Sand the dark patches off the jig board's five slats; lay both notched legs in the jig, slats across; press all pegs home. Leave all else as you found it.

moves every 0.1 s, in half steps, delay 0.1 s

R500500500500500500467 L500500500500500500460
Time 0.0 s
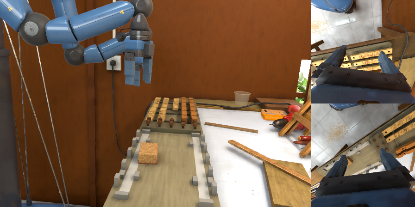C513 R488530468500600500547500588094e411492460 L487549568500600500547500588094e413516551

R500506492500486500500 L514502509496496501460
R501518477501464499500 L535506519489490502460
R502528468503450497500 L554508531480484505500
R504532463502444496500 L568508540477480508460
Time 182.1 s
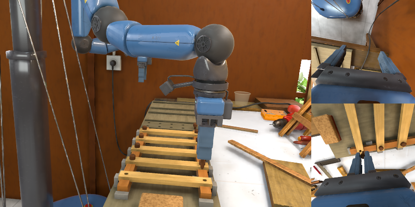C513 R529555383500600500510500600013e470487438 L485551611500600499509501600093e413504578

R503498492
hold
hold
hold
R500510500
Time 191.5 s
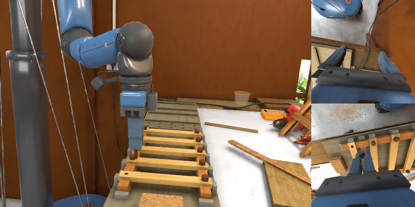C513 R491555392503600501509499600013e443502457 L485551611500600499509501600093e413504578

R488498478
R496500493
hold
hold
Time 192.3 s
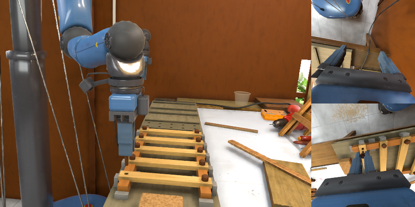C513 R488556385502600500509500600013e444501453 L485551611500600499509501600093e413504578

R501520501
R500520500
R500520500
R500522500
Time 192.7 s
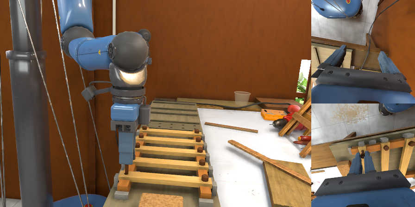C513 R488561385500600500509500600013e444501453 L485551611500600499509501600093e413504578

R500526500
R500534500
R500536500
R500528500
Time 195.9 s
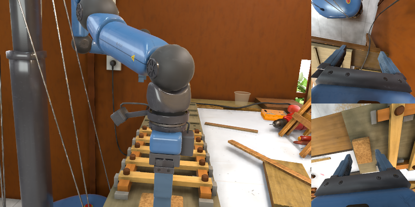C513 R507565361500600500510500600068e465482424 L485551611500600499509501600093e413504578

hold
hold
R499512499
R497524500
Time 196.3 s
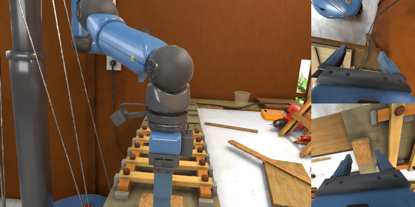C513 R507566361500600500510500600068e464482424 L485551611500600499509501600093e413504578

R497526500
R497522500500500500460
R499512499500500500460
R500504500500500500460
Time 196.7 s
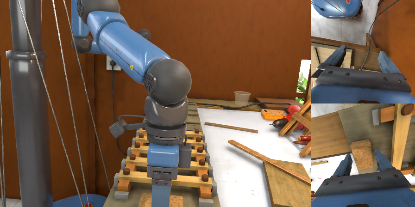C513 R506571361500600500510500600067e466479421 L485551611500600499509501600093e413504578

R500502500500500500460
R499500501500500500490
R499500501500500500490
R500500500500500500490
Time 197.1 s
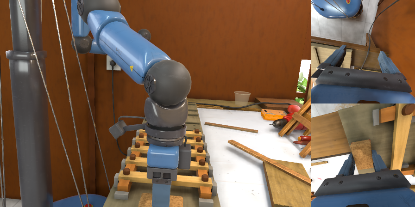C513 R506571361500600500510500600050e466479421 L485551612500600499509501600093e413504578

hold
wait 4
R500474500
R501448501
R500444508500498500500
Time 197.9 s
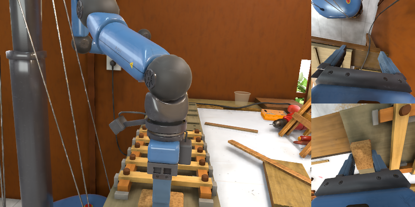C513 R506567361500600500510500600050e465480422 L485551611500600499509501600093e413504578

R498454518500490500500
R497472538500470500500
R497490558500452500500
R497500569500446500500
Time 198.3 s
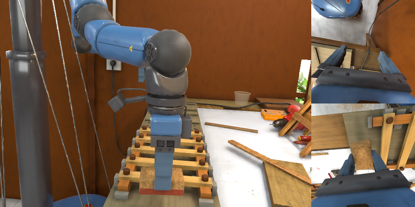C513 R506559367500600500494500600050e461487430 L485551611500600499509501600093e413504578

R496500575500444500500
R496500575500442500500
R496500575501442501500
R496500575501442501500
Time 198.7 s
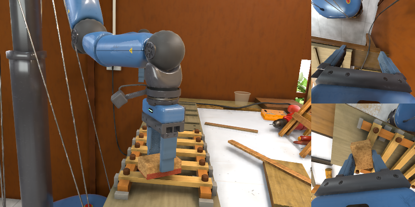C513 R505559383500600499452501588050e455496444 L485551612500600499509501600093e413504578

R496502575501442499500
R496502575501442499500
R498500574500442500500
R496500575500444500500
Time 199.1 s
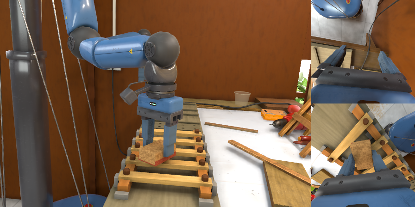C513 R504559400500600500418501558050e449500455 L485551611500600499509501600093e413504578

R495500573500444500500
R497500569500446500500
R497500564501450501500
R497506549501462501500
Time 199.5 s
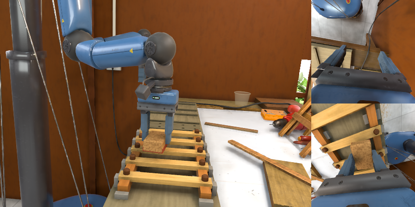C513 R504559416500600499402500519050e441503465 L485551612500600499509501600093e413504578

R499512531501476499500
R500514514501488499500
R498516504
R500514500
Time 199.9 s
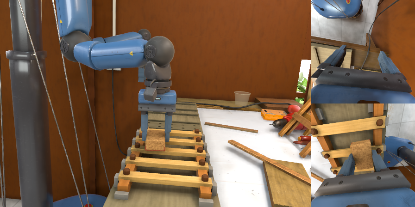C513 R503562422500600500400500502050e438503468 L485551612500600499509501600093e413504578

R500510500500500500514
R500506500
hold
hold
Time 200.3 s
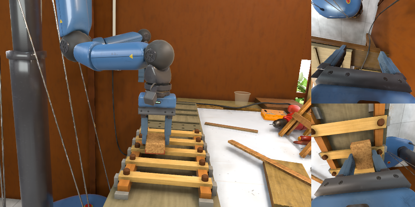C513 R503564422500600500400500502057e438503468 L485551612500600499509501600093e413504578

hold
hold
R500500500
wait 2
R500472500
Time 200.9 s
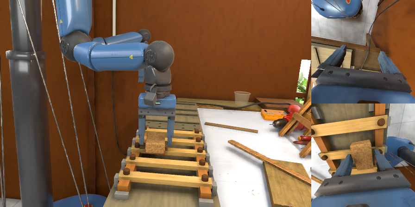C513 R503564422500600500400500502064e438504468 L485551611500600499509501600093e413504578

R499446496500502500530
R489446477500514497500
R480454458502526493500
R473460443502534490500
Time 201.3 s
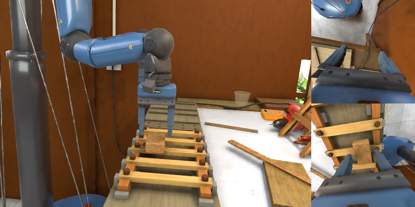C513 R502555420501600500400501507064e438503468 L485551612500600499509501600093e413504578

R469466433502540490500
R471470437502538490500
R476474446500532492500
R484482463500522494500
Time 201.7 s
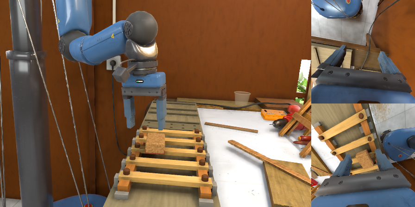C513 R496547406509600500406509534076e438503465 L485551611500600499509501600093e413504578

R491490481500512497500
R496496493
hold
hold
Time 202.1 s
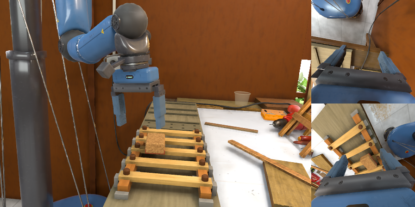C513 R494545401512599499411512545094e439503463 L485551611500600499509501600093e413504578

hold
hold
hold
hold
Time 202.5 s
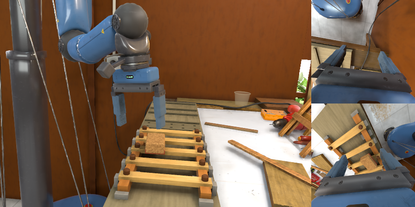C513 R494545401512599499411511544094e439503463 L485551611500600499509501600093e413504578

hold
hold
hold
hold
